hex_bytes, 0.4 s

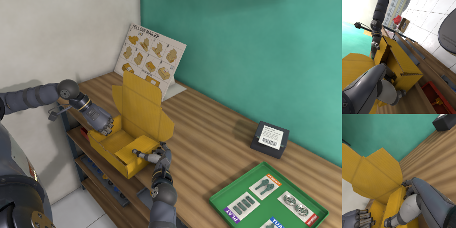R -49 614 592, -71 11 69, 70 13 70, 68, tips 22 -8 123, 15 105 123, 7 43 74, -10 41 67, -22 39 59. L -222 645 691, 22 90 38, -74 -10 67, 3, tips 17 -30 124, 18 -47 121, 6 -47 62, -10 -43 56, -22 -41 51. Base. Camera 1501, 4 61 79, 100 -6 0

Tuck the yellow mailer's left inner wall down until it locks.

8008008008008008004E480080080080080080080080080080080080080080080081A7EB82E8C880B795FFF800800800800800800800800800800800800800800800800800800
